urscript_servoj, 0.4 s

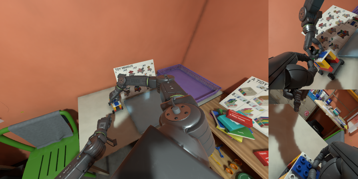R joints 51 59 -67 78 111 -57 -71, 516 -310 851, 1 2 -100, 32 95 2, 0, tips 16 32 88, 16 48 89, 5 37 55, -8 34 49, -18 34 45. L joints 41 14 -86 106 -11 -50 61, 408 -166 868, 32 -34 -88, -61 64 -47, 0, tips 28 -66 79, 24 -92 102, 4 -34 54, -8 -32 49, -18 -31 46. Torso joints 752. Base. Head -50 44. Camera 107 -65 1427, 47 -55 -69, -76 -65 0
servoj([0.8958, 1.0366, -1.1711, 1.3544, 1.9369, -0.9905, -1.2359]) # right
rq_move(255) # right
set_thumb([0.016, 0.032, 0.088]) # right
set_index([0.016, 0.048, 0.089]) # right
set_middle([0.005, 0.037, 0.055]) # right
set_ring([-0.008, 0.034, 0.049]) # right
set_little([-0.018, 0.034, 0.045]) # right
servoj([0.7089, 0.2457, -1.5002, 1.8461, -0.1871, -0.8710, 1.0575]) # left
rq_move(255) # left
set_thumb([0.028, -0.066, 0.079]) # left
set_index([0.024, -0.092, 0.102]) # left
set_middle([0.004, -0.034, 0.054]) # left
set_ring([-0.008, -0.032, 0.049]) # left
set_little([-0.018, -0.031, 0.046]) # left
set_torso([0.752])
set_base([0.000, 0.000, 0.0000])
set_head([-0.8681, 0.7607])

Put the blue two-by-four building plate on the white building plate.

servoj([0.9083, 1.0532, -1.1677, 1.3813, 1.9336, -1.0016, -1.2140]) # right
rq_move(238) # right
set_thumb([0.015, 0.028, 0.090]) # right
set_index([0.015, 0.052, 0.092]) # right
set_middle([0.005, 0.037, 0.061]) # right
set_ring([-0.008, 0.035, 0.052]) # right
set_little([-0.018, 0.032, 0.048]) # right
servoj([0.7074, 0.2471, -1.5004, 1.8474, -0.1892, -0.8706, 1.0580]) # left
set_thumb([0.028, -0.066, 0.080]) # left
set_index([0.024, -0.091, 0.102]) # left
set_middle([0.004, -0.034, 0.053]) # left
set_ring([-0.008, -0.031, 0.049]) # left
set_base([0.000, 0.000, -0.0001])
